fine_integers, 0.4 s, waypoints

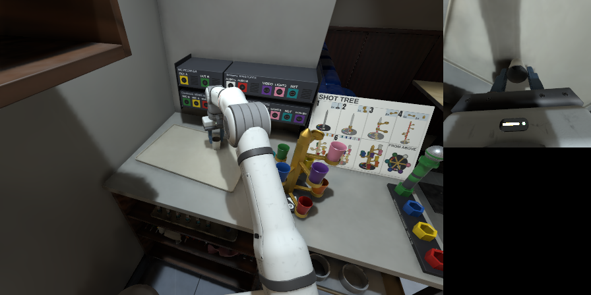R 754 85 59, 0 0 -100, -19 98 0, 42. Base. Head -6 39. Camera 9 141 621, 77 -8 -63, -11 -99 0
75369,8523,5899,3039,-31261,-13,4187,0,0,0,-1085,6849

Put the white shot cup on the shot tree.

74855,7648,11508,2768,-31284,-9,3888,-11,-2,-2,-1090,6849
